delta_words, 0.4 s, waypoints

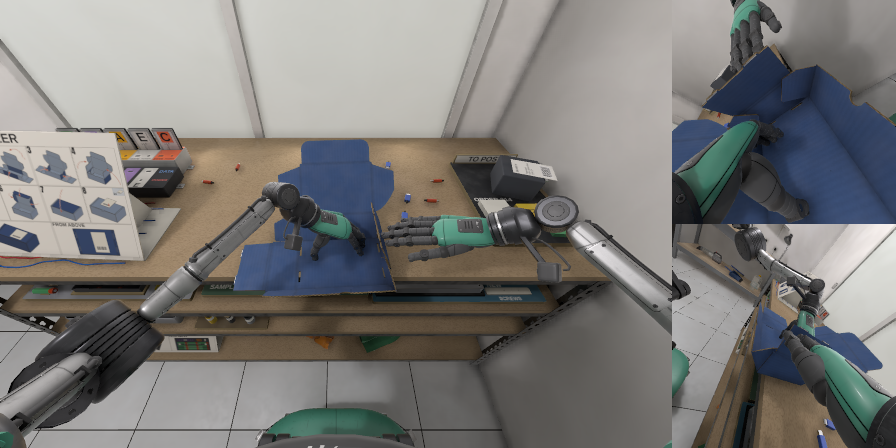R 195 433 293, -24 97 6, -94 -24 25, 31, tips 56 104 74, 24 144 96, 5 155 100, -18 144 97, -40 124 84. L 3 499 363, 3 100 1, -99 3 -14, 96, tips 17 9 122, 21 -106 124, 3 -106 126, -12 -107 122, -28 -104 102. Base. Head 0 42. Camera 1334, 0 73 68, 100 0 0

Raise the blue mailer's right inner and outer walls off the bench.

R left 49 down 11 away 7 tipaway 0 open 1t500500500i502499501m501502498r500501500l500500500 L left 2 down 9 near 3 tipnear 1t501499501i500500500m502503501l500500500 B500500500
